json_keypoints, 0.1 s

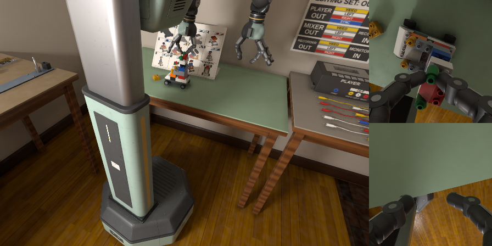R 381 -283 981, 0 0 -100, -1 -100 0, 36, tips 0 -28 145, 23 102 129, 0 26 147, -23 103 129. L 404 48 923, -3 8 -100, 45 -89 -9, 8, tips 0 15 143, 23 -78 145, 0 -11 146, -23 -78 145. Base. Camera -509 -495 1299, 68 38 -63, 53 -85 7
{"right": {"points": [380.1, -283.0, 1101.2, 380.9, -254.7, 981.3, 380.3, -310.6, 981.1], "thumb": [0.0, -27.6, 145.0], "index": [23.0, 102.4, 129.4], "middle": [0.0, 26.0, 146.9], "ring": [-23.0, 102.6, 129.2]}, "left": {"points": [407.1, 38.4, 1042.2, 410.0, 35.4, 921.5, 397.1, 60.6, 923.9], "thumb": [0.0, 14.9, 143.5], "index": [23.0, -78.0, 145.5], "middle": [0.0, -11.1, 146.3], "ring": [-23.0, -78.2, 144.9]}, "base": [0.0, 0.0, 0.000]}

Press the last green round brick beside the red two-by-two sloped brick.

{"right": {"points": [380.1, -283.1, 1101.0, 380.9, -254.6, 981.1, 380.3, -310.9, 981.0], "thumb": [0.0, -28.0, 145.1], "index": [23.0, 102.5, 129.5], "middle": [0.0, 26.3, 146.9], "ring": [-23.0, 102.1, 128.9]}, "left": {"points": [407.8, 37.1, 1042.1, 408.8, 37.8, 921.7, 399.7, 55.6, 923.4], "thumb": [0.0, -6.9, 132.6], "index": [23.0, -77.9, 145.5], "middle": [0.0, 25.1, 123.3], "ring": [-23.0, -78.3, 144.8]}, "base": [-0.1, -0.1, 0.000]}
